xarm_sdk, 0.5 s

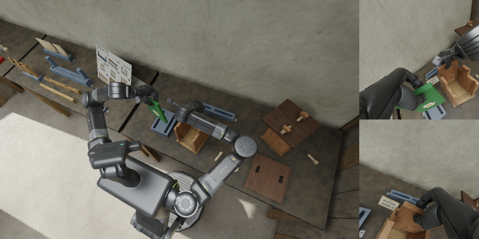R 465 -34 293, 8 13 -99, 97 -23 4, 8, tips 14 32 125, 22 55 126, 6 56 126, -10 43 56, -22 42 51. L 366 139 432, -3 -19 -98, -98 18 0, 8, tips 15 -33 124, 24 -56 126, 7 -57 125, -10 -43 56, -22 -42 51. Base. Camera 5 -315 1251, 35 31 -89, 45 -89 -13
right.set_servo_cartesian([465.4, -34.2, 293.1, 177.5, -8.1, 76.8])
right.set_gripper_position(74)
right.move_thumb(13.7, 32.4, 124.8)
right.move_index(22.0, 55.1, 126.0)
right.move_middle(5.8, 56.4, 125.5)
right.move_ring(-10.0, 42.8, 55.8)
right.move_little(-22.0, 41.9, 51.1)
left.set_servo_cartesian([366.3, 138.7, 432.1, -179.7, -10.9, -100.5])
left.set_gripper_position(74)
left.move_thumb(14.7, -33.0, 124.3)
left.move_index(24.0, -55.9, 125.6)
left.move_middle(7.3, -56.9, 124.9)
left.move_ring(-10.0, -43.0, 55.8)
left.move_little(-21.8, -41.6, 51.1)
base.move(0.0, 0.0, 0.0)

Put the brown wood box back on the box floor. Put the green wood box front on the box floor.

right.set_servo_cartesian([465.3, -35.3, 215.4, 177.4, -8.1, 76.8])
right.set_gripper_position(0)
right.move_thumb(16.9, 58.3, 114.9)
right.move_index(19.6, 37.8, 118.6)
right.move_middle(5.3, 46.6, 120.3)
right.move_ring(-10.1, 43.1, 55.6)
right.move_little(-21.6, 42.0, 51.3)
left.set_servo_cartesian([366.2, 138.8, 432.5, -179.7, -10.8, -100.5])
left.set_gripper_position(0)
left.move_thumb(18.0, -57.0, 115.3)
left.move_index(21.2, -43.2, 120.6)
left.move_middle(5.3, -46.4, 119.9)
left.move_ring(-10.2, -43.3, 55.7)
left.move_little(-21.4, -41.6, 51.1)
base.move(0.1, 0.0, 0.0)
